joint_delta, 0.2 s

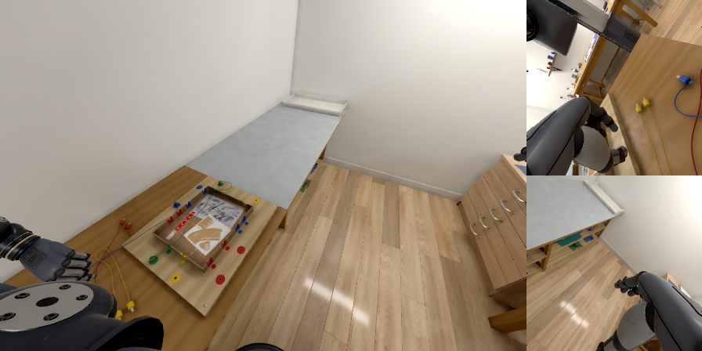R joints -1 128 26 112 113 -65 37, 460 -309 1279, 0 0 -100, 100 0 0, 96, tips 15 -12 123, 21 106 124, 4 106 125, -13 107 122, -28 104 102. L joints 42 116 -98 87 -18 78 3, 153 559 923, 36 -20 -91, 25 96 -11, 14, tips 15 -26 124, 15 -67 126, 6 -43 74, -10 -40 66, -21 -39 59. Torso joints 723. Base. Head 20 40. Camera 130 29 1445, 72 26 -64, 34 -94 0

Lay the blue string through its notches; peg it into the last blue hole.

R501500500500500500500500 L500495495496458524425500t500500499i500500500m500500499l500500500 B500500500
